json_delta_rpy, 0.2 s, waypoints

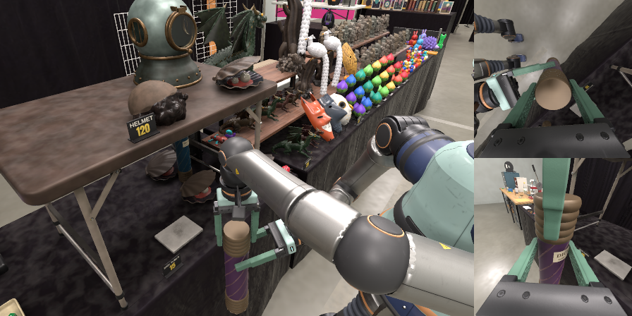R 467 -100 963, 95 16 -26, 16 -99 -3, 58. L 467 -100 1022, 1 2 -100, 100 6 1, 67. Camera 501 352 1542, -6 -83 -55, -100 8 0

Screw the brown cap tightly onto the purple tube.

{"right": {"position": {"x": -0.1, "y": 1.2, "z": 1.1}, "rotation": {"roll": 0.2, "pitch": -0.4, "yaw": 0.3}, "grip": 0.61}, "left": {"position": {"x": -1.0, "y": -1.8, "z": -2.0}, "rotation": {"roll": -1.1, "pitch": 0.8, "yaw": -28.0}, "grip": 0.72}}
